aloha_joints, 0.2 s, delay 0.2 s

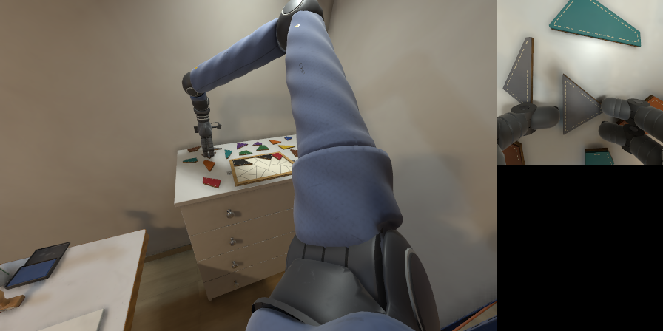R joints -38 138 20 92 -60 36 -21, 780 -556 17, -1 1 -100, -83 55 2, 44, tips 0 -34 158, 15 32 160, -15 33 160. Torso joints 545. Base. Head -51 32. Camera 112 -77 433, 53 -66 -53, -78 -63 0
[-0.658, 2.413, 0.343, 1.597, -1.043, 0.628, -0.358, 0.29, 0.000, -0.034, 0.158, 0.015, 0.032, 0.160, -0.015, 0.033, 0.160, 0.545, 0.000, 0.000, 0.000, -0.891, 0.550]

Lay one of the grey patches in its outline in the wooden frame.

[-0.673, 2.391, 0.375, 1.592, -1.074, 0.608, -0.375, 0.29, 0.000, -0.033, 0.158, 0.015, 0.032, 0.161, -0.015, 0.032, 0.161, 0.545, 0.000, 0.000, 0.000, -0.890, 0.550]
